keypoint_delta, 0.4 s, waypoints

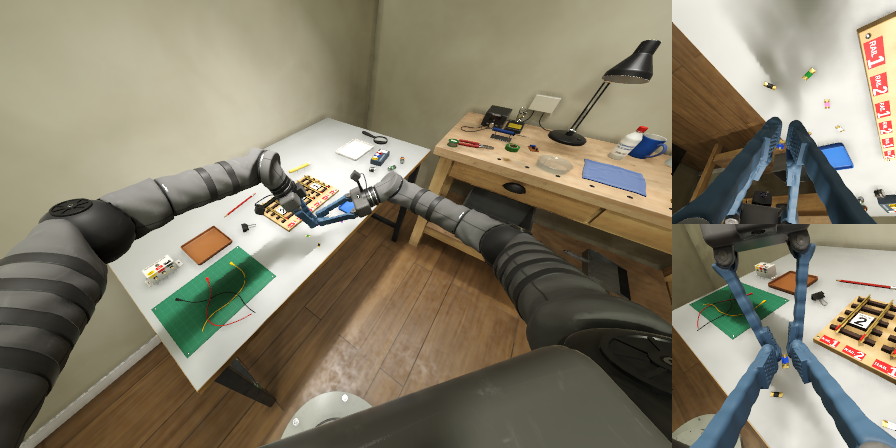R -49 522 526, -91 37 -16, -18 0 98, 16. L -77 533 520, 42 90 11, -25 1 97, 6. Camera 627, 0 72 69, 100 0 0

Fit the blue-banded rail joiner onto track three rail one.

R500500499497500516503500484 L500500500502500494499500506
